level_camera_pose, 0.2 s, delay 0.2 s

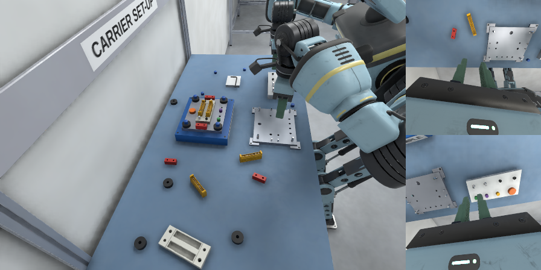R 261 509 892, 0 100 0, 18 0 98, 19. L 188 436 511, 0 100 1, 40 -1 91, 30. Base. Camera 670, -6 71 70, 100 9 0
R565627473500600500518500598019 L547609378500600501540499591030 B500500500

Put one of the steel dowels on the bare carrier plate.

R567646472500600500518500598019 L539625367499600500552500585030
